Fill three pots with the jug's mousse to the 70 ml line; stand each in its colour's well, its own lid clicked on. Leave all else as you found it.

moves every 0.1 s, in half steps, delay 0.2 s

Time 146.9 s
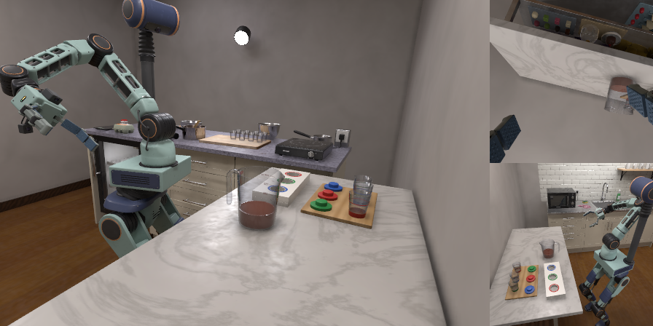C515 R397534420577549459519543588138e361468529

hold
B502502494
B507507480
B513513462
B519517448
B522519441
B521519442
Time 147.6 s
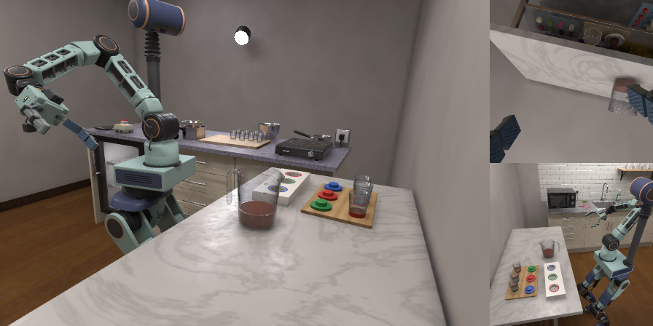C515 R394534425573549453526543586138e365468534

B518517449
B513512464
B506506483
hold
hold
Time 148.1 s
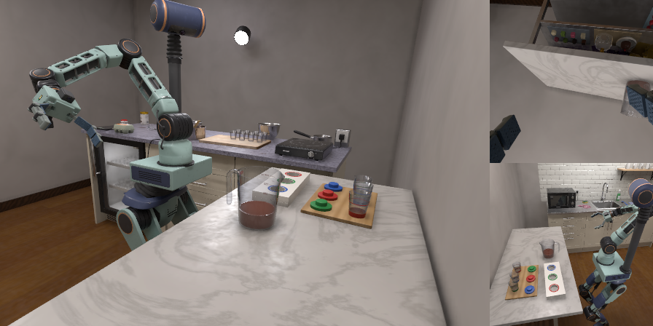C515 R389534435564549440542543580138e381468549

hold
hold
hold
hold
R500492500e500492500
R500478500e500478500
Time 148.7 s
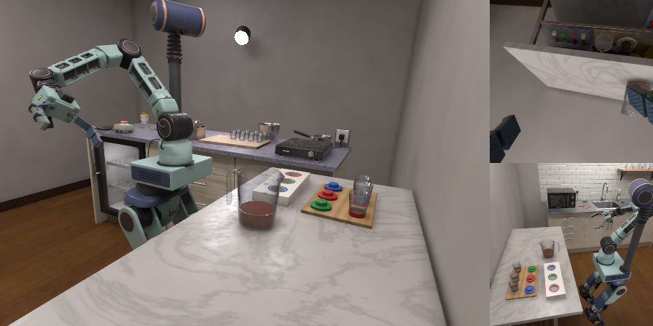C515 R388534435564549441541543580138e381468550

R500462500e500464500
R500452500e503456499
R500450500e506454499
R500458500e503458499
R500460500e500460500
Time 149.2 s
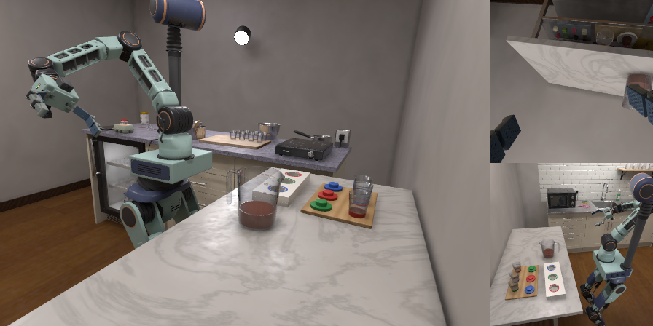C515 R388525435564549441541543580138e382461550

R500466500e494464501
R500480500e493472500
hold
hold
hold
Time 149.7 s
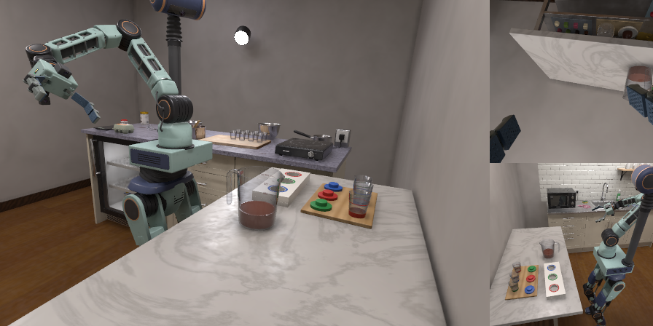C515 R388516435564549441541543580138e381451550

hold
R504500498
R520508485498494503500
R544518467494488508500
R573528446491480513500
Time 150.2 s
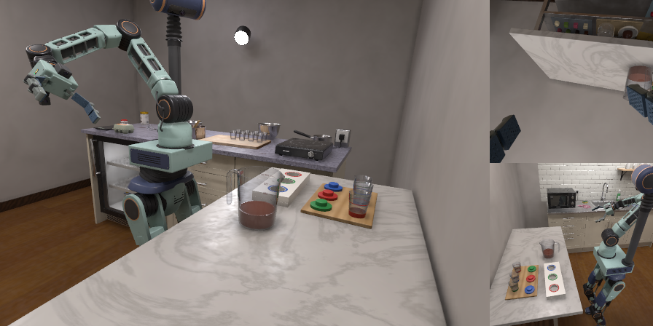C515 R389517435564549441541543580138e381451550

R598532431485474519500
R607530418480474523500
R607526411475476526500
R600522411474480538500
R588518417473484550500
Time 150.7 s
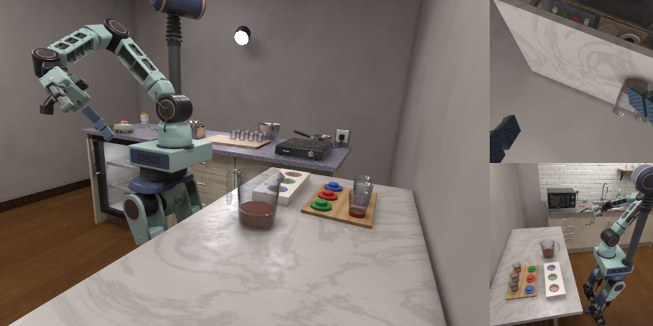C515 R412525417568552448515558580138e374453536

R568510432473486557500
R548500448476488561500
R529486457476492561500
R525472459476490561500
R525460459477490559500
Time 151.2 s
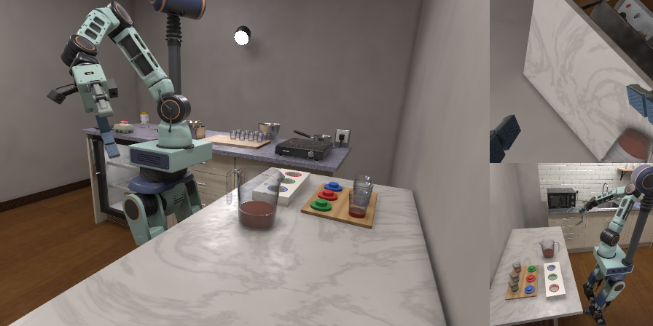C515 R431528398546569444471572563138e384444517

R528450456474488560500
R534448453473484557500
R538450451476482554500
R535468463485486540500e583492491
R526484476490492525500e540498491
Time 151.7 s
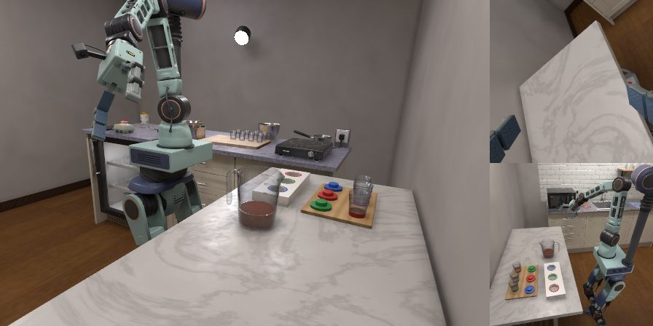C515 R439516387515570430427555541138e419431515

R520492482493494517500
R520494482494492515500
R524494482494492515500
R523492484495494518500
R528496483495490518500
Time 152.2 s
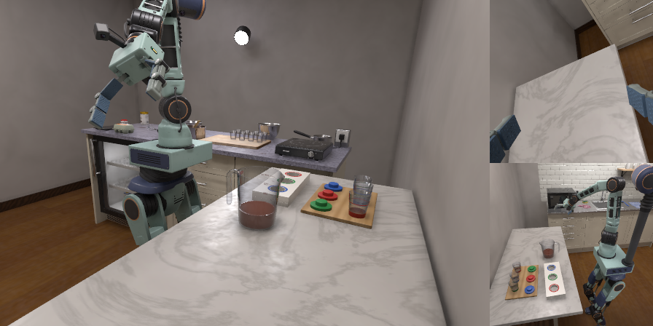C515 R446512380505567426413540529138e430430512

R539508475496486524500
R547516469495484528500
R557520466497482529500e483516440
R571536464497476532500e463528412
R590560457501466534500e459546383
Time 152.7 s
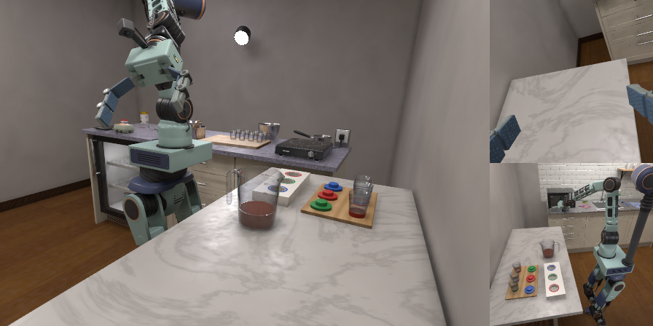C515 R456513374500564423404520517138e429431504

R609572458502460528500
R624572471505454521500
R629538491504448512500
R633494508501444503500
R621454529494440501500
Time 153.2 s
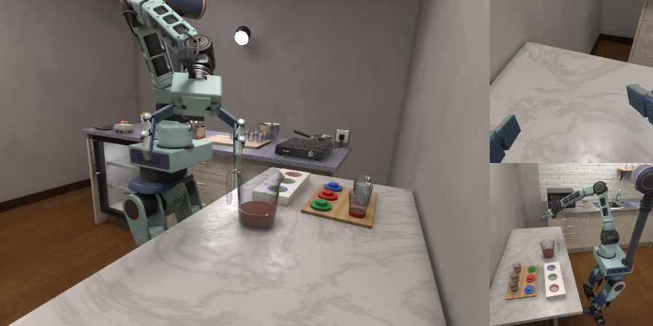C515 R484530364510567427402495482138e422444475

R598432548491438506500
R568444563494438513500
R536480575501440520500e436526491
R507522585509440523500e425544478
R489548594513438523500e417564465
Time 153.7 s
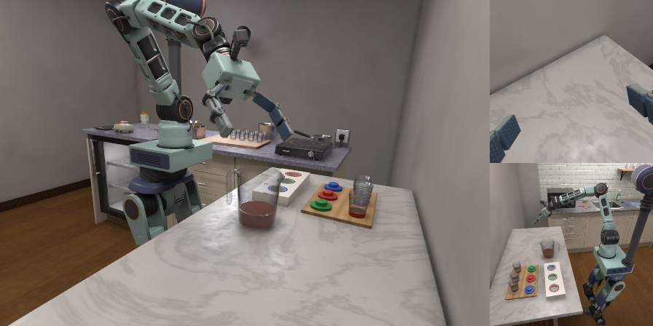C515 R510519376542568440427486433138e415449470

R477564601516438518500
R473568607518438512500
R471564618520438506500
R468552621521438502500
R473538607518444498500
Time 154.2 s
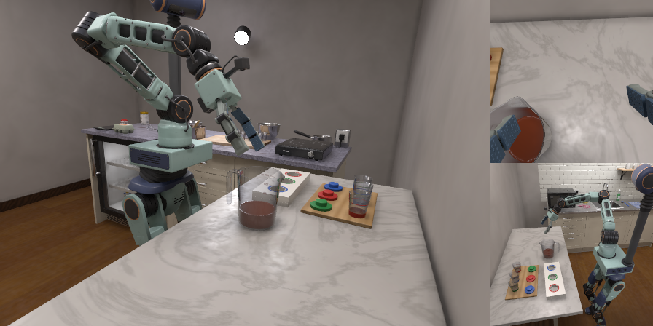C515 R506534403553582477478488403138e395466462

R479524585515456496500
R487512554511472495500
R493504524
R498502506
Re499506497
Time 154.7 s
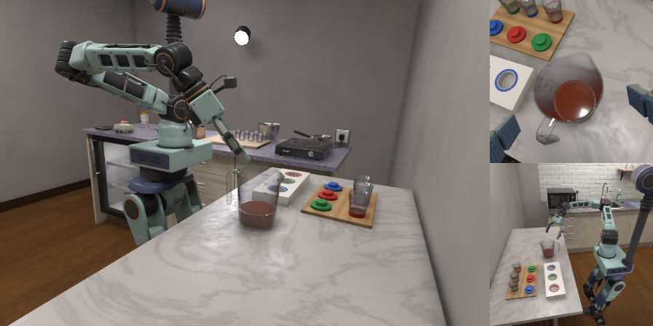C515 R501541424558581509516499401138e382485458

hold
hold
R504510505500504500500
R509526511500514500500
R515538513500518500500
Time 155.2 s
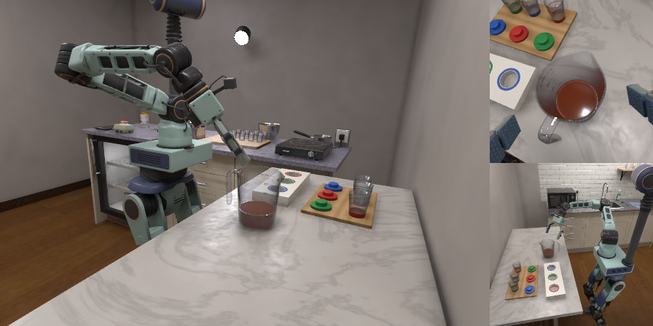C515 R501541425558581509516500401138e381487457

R520542514500516500500
R525542510500510500500
R527538504
R524534500
R526534501
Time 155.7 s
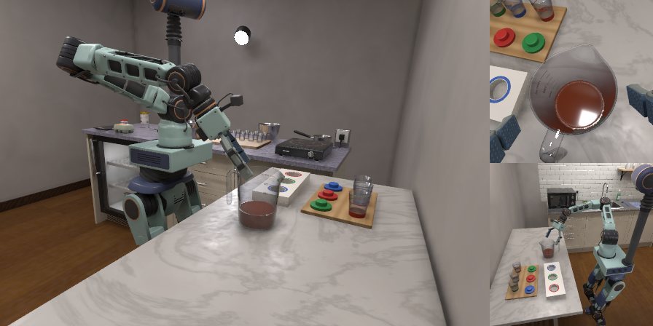C515 R506552428559581502504500400138e383483458

R525534502
R523534501
R516524501
R507510500
hold
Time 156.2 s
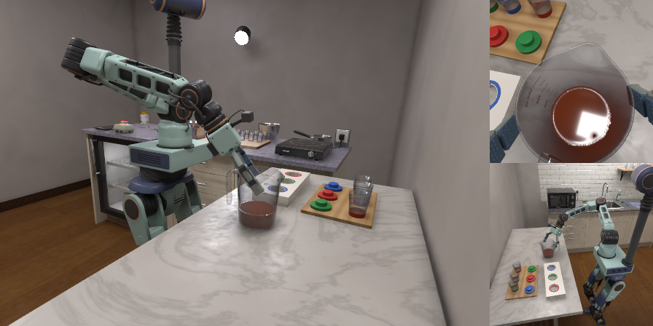C515 R513561428559581502504500400138e390484453

R498500499500500500460
R500500500500500500460
R500500500500500500460
R500500500500500500460
hold
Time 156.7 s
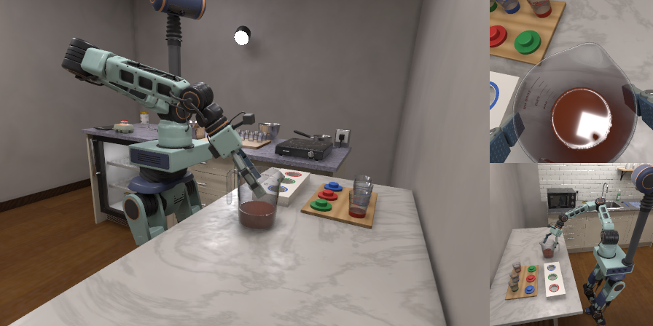C515 R513562428559581502504500400124e391484452

hold
hold
hold
R501476503e497496505
R505452506500502500500e499484509
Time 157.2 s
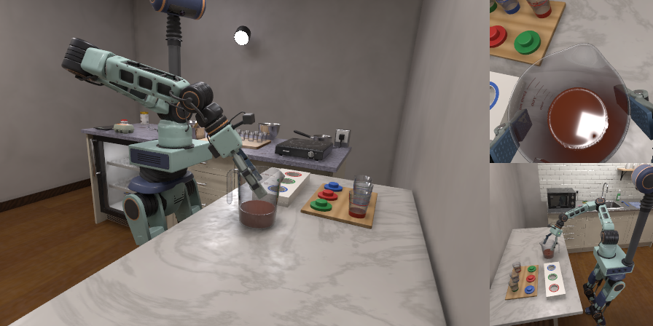C515 R513561428559581502504500400114e391484452

R530436520503512502500
R553442539507520505500
R573460552508526506500
R580476560510530507500
R584484562512532508500
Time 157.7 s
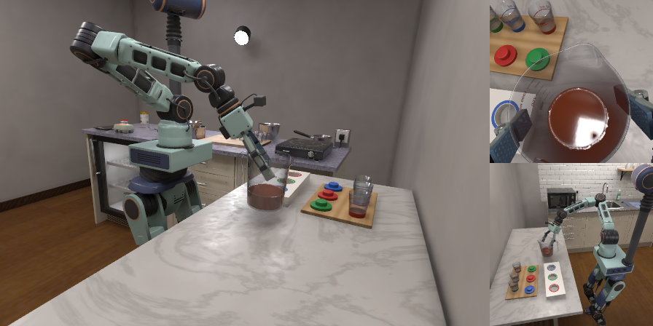C515 R521550434556583499493504400114e396474454

R582484561512532508500
R582482561512532508500
R582484561512532508500e607456539
R582486561513532506500e601474533
R580488560515532506500
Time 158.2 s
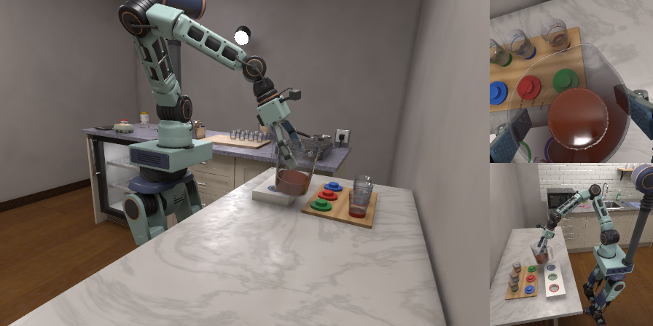C515 R544546450548587492462512408114e427451464

R578490560517530504500
R578492560518530502500
R577492557521528502500
R577492557521528502500
R575494556522528500500
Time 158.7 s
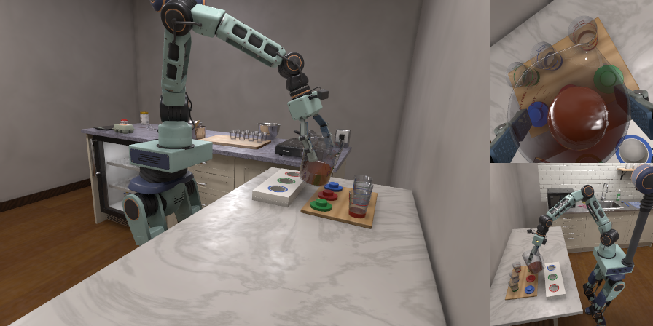C515 R566544467540591492436522426114e453448470

R573494557522526500500
R571494556524526500500
R570496553526526498500
R570498553524524497500e558540501
R569498552524524497500e557546498
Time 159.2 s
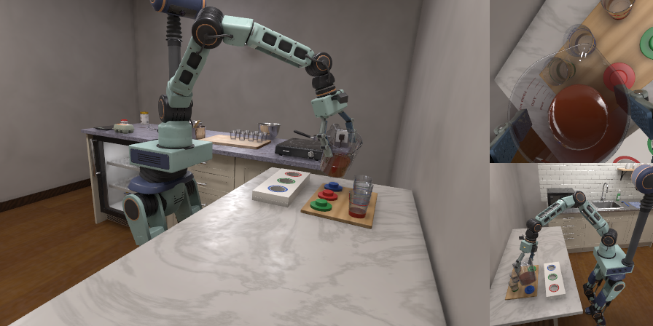C515 R587543482537593502419534452114e474456472

R569496552526526498500
R569496552526526498500
R566498549525524495500e548548504
R561502546525522495500
R545508530526518494500
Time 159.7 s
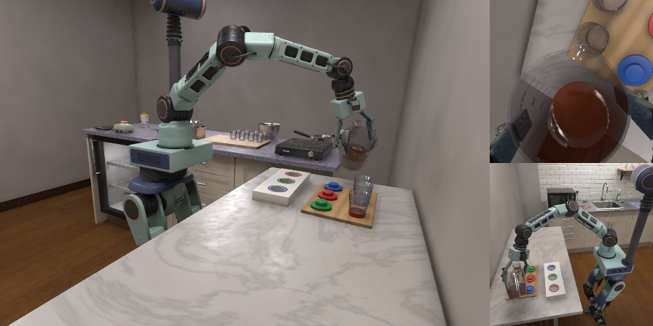C515 R606543497540591513411542482114e490467475

R527512521524514492500
R509508508514506493500
hold
R498496499
hold
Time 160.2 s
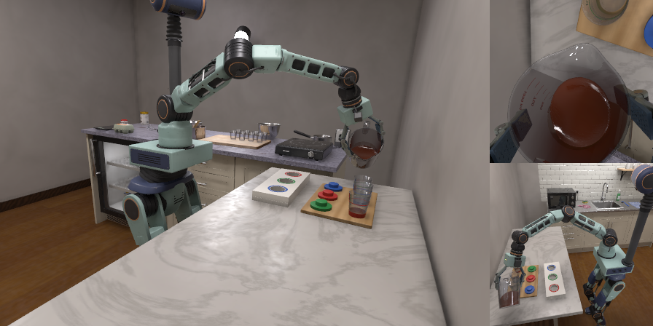C515 R615545503546585524412547501114e496476473

R500498500503500499500
hold
hold
hold
hold
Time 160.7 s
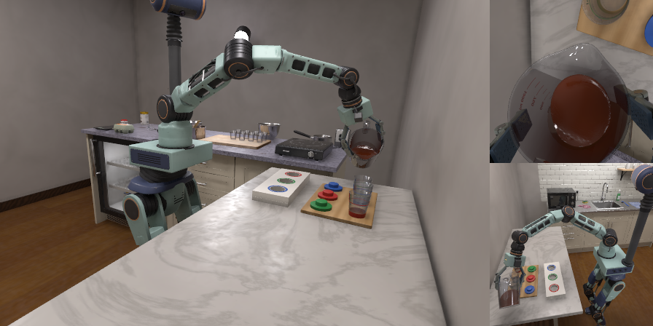C515 R615545503546585524412547501114e496477473

R494500481513500495500
R487504462527500489500
R483506447533500486500
R482506452533500486500
R485504461533500486500
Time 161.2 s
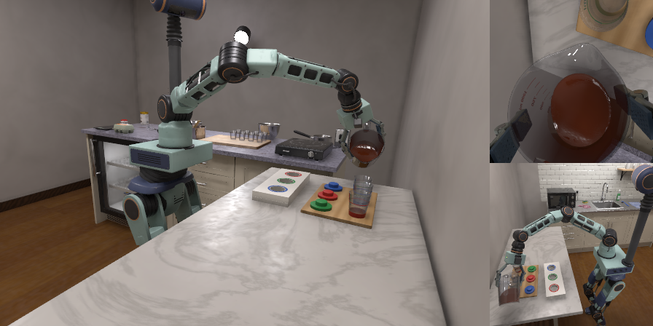C515 R613546498550579535414551507114e492480466

R488504468531500487500
R494500481519500494500
R499498494507500497500
R501496503
R497500501503502499500
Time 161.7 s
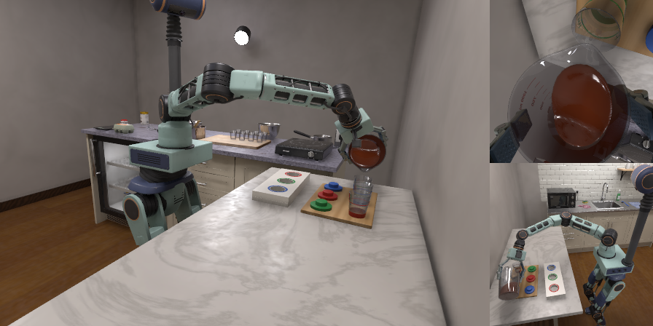C515 R610547489557564552419556520114e483496451

hold
R498498499503500499500
hold
hold
hold
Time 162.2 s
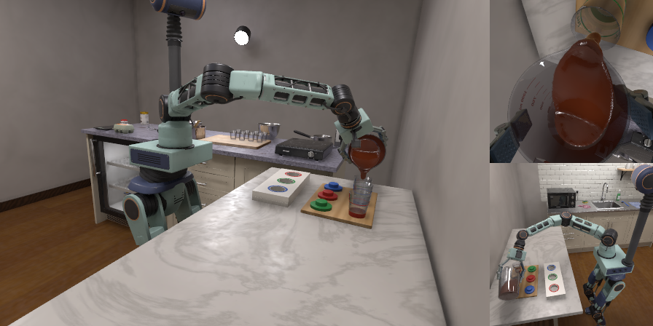C515 R610548489557563552420556521114e483496451

hold
hold
hold
hold
hold
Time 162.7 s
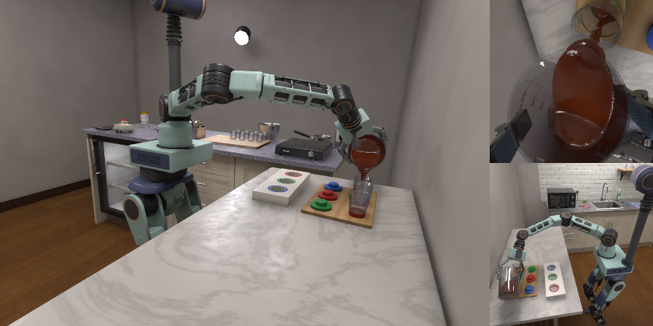C515 R610548490557563552420556521114e483496451

hold
hold
hold
hold
R499498502497500501500
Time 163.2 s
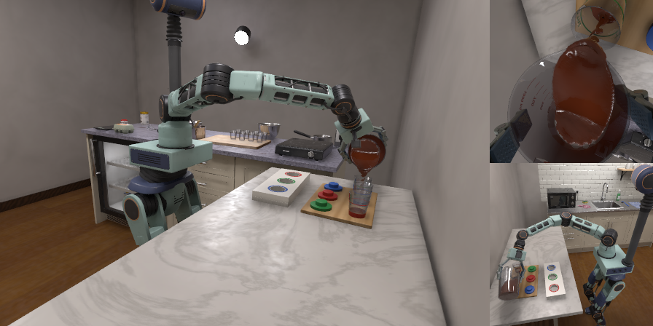C515 R610548490557563552420556521114e483496451

R501498503494500501500
R501496503
hold
hold
hold
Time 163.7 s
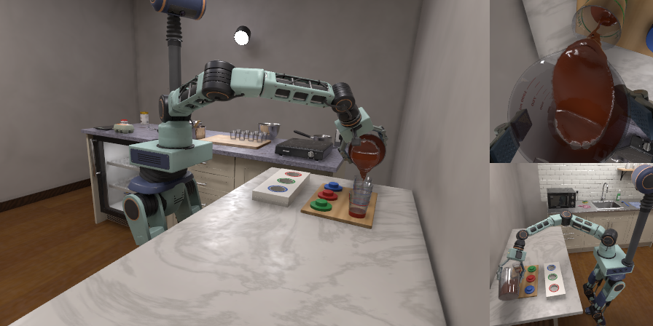C515 R611548490557565550419556519114e483494452

hold
hold
hold
hold
hold
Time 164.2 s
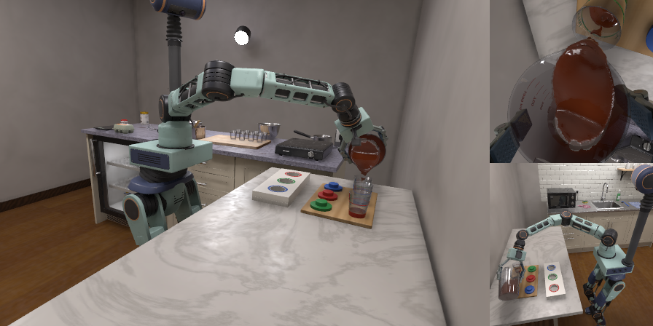C515 R610548490557565551419556519114e483494452

hold
hold
hold
R497496501503500499500
R497496498507500497500
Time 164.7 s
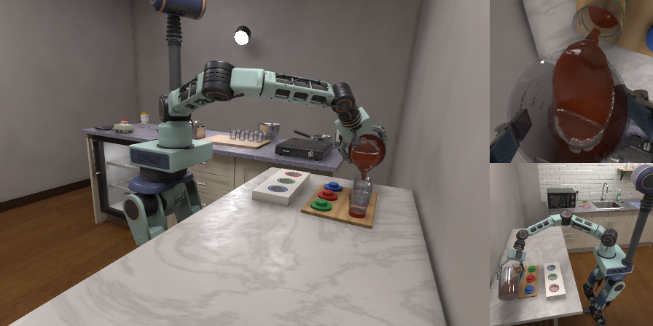C515 R610548490557565551419556519114e483494452

hold
hold
hold
hold
hold
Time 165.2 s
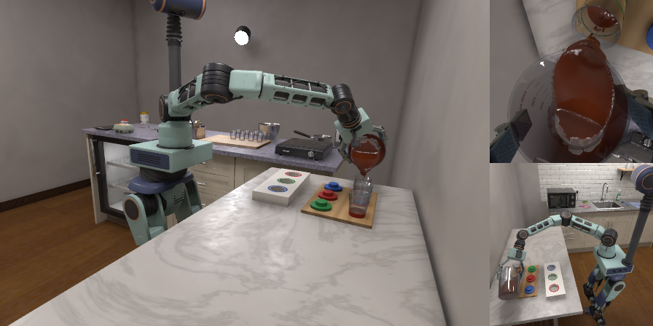C515 R610547490557563552420556520114e483496451

hold
hold
hold
hold
hold
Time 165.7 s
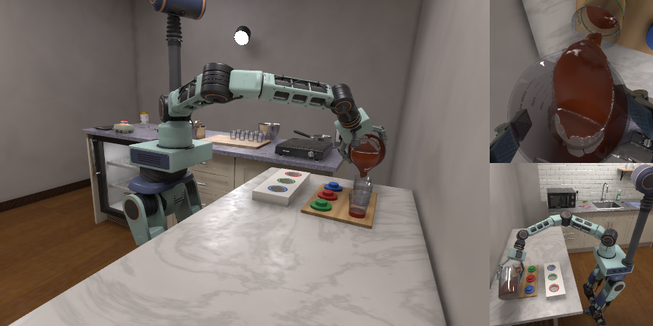C515 R610547490557563552420556520114e483496451

hold
hold
hold
hold
hold
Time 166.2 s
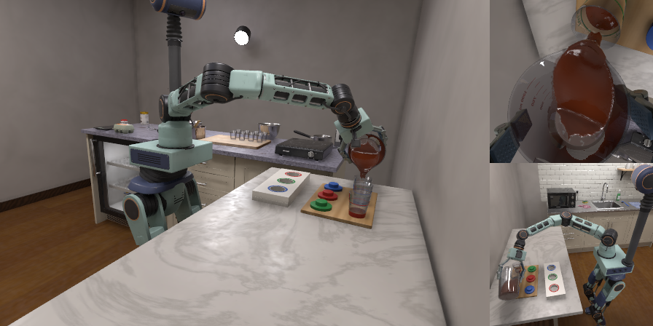C515 R610547490557563552420556520114e483496451

hold
hold
hold
hold
hold
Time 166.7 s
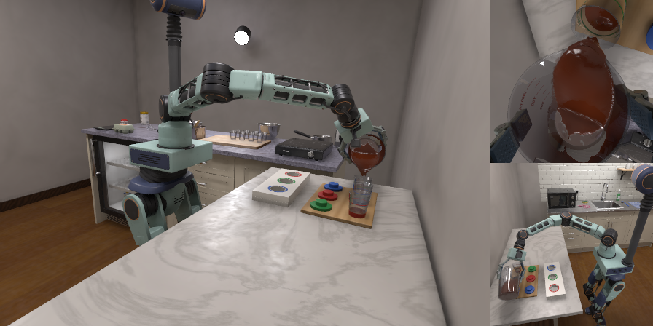C515 R610547490557563552420556520114e483496451

hold
hold
hold
hold
hold
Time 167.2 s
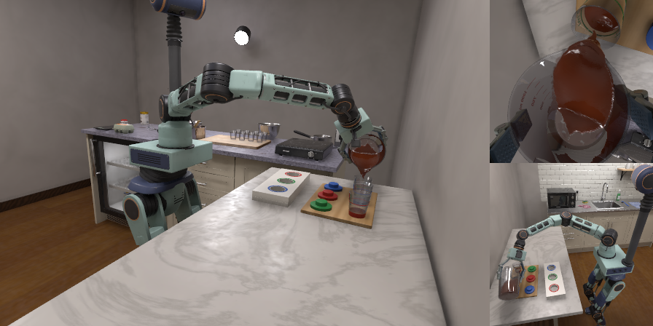C515 R610547490557563552420556520114e483496451

hold
hold
hold
hold
hold
